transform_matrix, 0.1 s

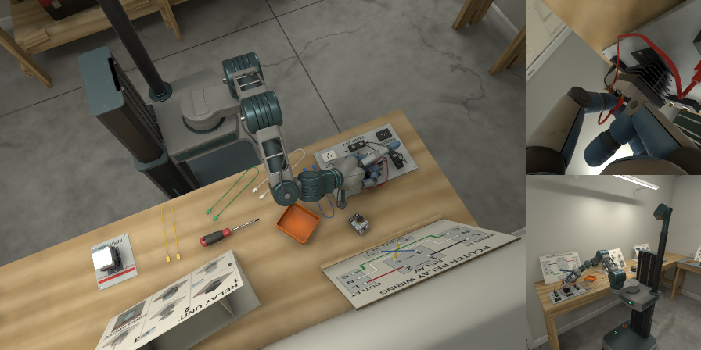R 495 -427 958, 90 8 -44, -7 100 4, 0, tips 0 -7 155, -24 0 99, 0 13 156, -126 0 136. Base. Camera 77 -739 1996, 8 38 -92, 93 -37 -7
matrix: -0.440 -0.066 0.895 0.495 0.004 0.997 0.075 -0.427 -0.898 0.037 -0.439 0.958; gripper: 0.000; thumb: 0.000 -0.007 0.155; index: -0.024 0.000 0.099; middle: 0.000 0.013 0.156; ring: -0.126 0.000 0.136
base: 0.000 0.000 0.000

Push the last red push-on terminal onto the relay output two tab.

matrix: -0.445 -0.064 0.893 0.496 0.008 0.997 0.076 -0.427 -0.895 0.041 -0.444 0.951; thumb: 0.000 0.006 0.148; middle: 0.000 -0.001 0.149
